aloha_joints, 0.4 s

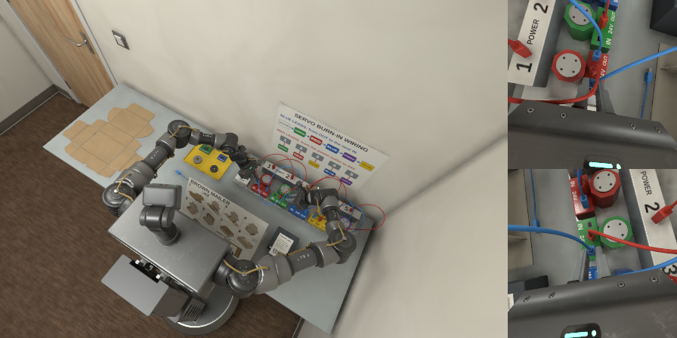R joints 82 45 -100 83 -51 24 42, 569 -249 91, -1 58 -82, 100 0 -1, 14. L joints 82 11 -101 77 -43 9 67, 570 -49 86, 0 -58 -82, -100 0 0, 14. Torso joints 759. Base. Camera -38 -296 1404, 44 20 -88, 51 -86 6
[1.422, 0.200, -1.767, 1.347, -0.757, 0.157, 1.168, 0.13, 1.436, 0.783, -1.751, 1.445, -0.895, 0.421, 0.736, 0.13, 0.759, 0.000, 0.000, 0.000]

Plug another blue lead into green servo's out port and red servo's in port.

[1.422, 0.200, -1.767, 1.348, -0.757, 0.157, 1.168, 0.00, 1.425, 0.777, -1.752, 1.437, -0.887, 0.409, 0.728, 0.00, 0.759, 0.000, 0.000, 0.000]
